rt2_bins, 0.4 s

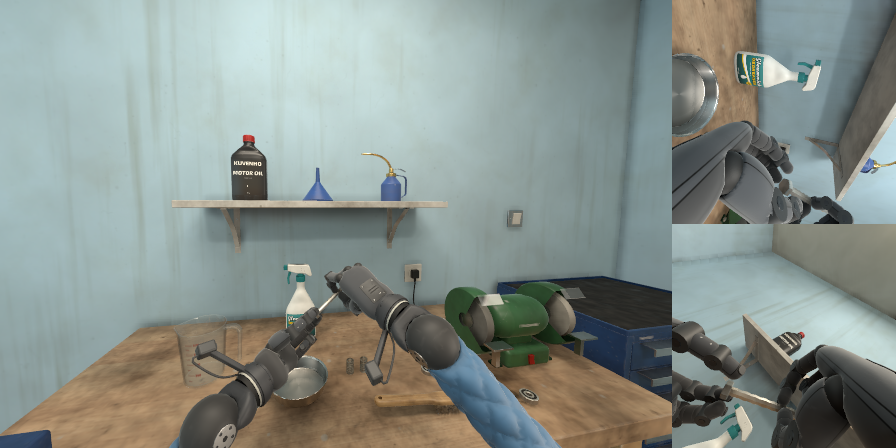R 659 -101 1164, 90 23 -38, 24 46 86, 0, tips 17 35 108, 24 53 109, 6 44 65, -13 42 58. L 635 -43 1122, 27 -77 58, -86 8 50, 27, tips 17 -25 124, 26 -69 125, 6 -68 125, -13 -40 67. Head -10 4. Camera 179 -16 1348, 98 -17 -7, -17 -99 0

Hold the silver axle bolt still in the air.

0 128 128 128 128 128 128 254 128 128 128 128 128 128 128 128 128 128 128 128 128 128 128 128 128 128 216 128 123 128 127 134 128 128 133 128 128 128 128 128 128
